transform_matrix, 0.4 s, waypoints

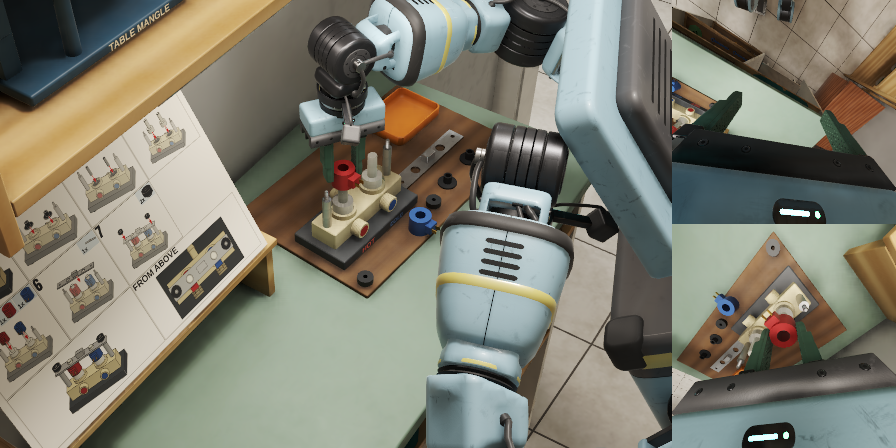R 595 -184 147, 0 1 -100, 81 59 0, 33. L 331 155 301, 0 0 -100, 0 100 0, 110. Base. Camera 320 846 1110, 19 -68 -71, -97 -26 -1
right matrix: -0.587 0.810 -0.003 0.595 0.810 0.587 0.005 -0.184 0.006 0.001 -1.000 0.147; gripper: 0.033
left matrix: -1.000 0.000 0.000 0.331 0.000 1.000 0.000 0.155 0.000 0.000 -1.000 0.301; gripper: 0.110
base: 0.000 0.000 0.000

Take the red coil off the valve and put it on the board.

right matrix: -0.586 0.810 -0.005 0.549 0.810 0.586 0.005 -0.163 0.007 -0.001 -1.000 0.154; gripper: 0.030
